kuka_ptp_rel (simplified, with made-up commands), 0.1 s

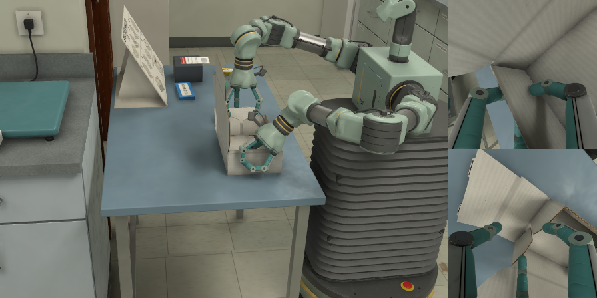R joints 106 13 -88 79 -117 118 115, 530 -21 86, 4 3 -100, -4 100 3, 78, tips 0 -47 146, 40 24 146, -42 24 146. L joints 109 52 -108 123 -147 83 -48, 562 242 33, 66 1 -75, -17 -97 -17, 13, tips 0 21 132, 5 -10 130, -7 -9 130. Torso joints 150. Base. Camera 852 1620 867, -14 -86 -49, -99 15 3

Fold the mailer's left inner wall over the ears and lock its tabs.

R: PTP_REL {A1 -0.04, A2 -0.03, A3 -0.02, A4 -0.08, A5 -0.01, A6 -0.03, A7 -0.04}
R: GRIP(84.0)
L: PTP_REL {A1 -0.36, A2 -0.11, A3 -0.20, A4 -0.18, A5 -0.36, A6 -0.32, A7 0.32}
L: GRIP(0.0)
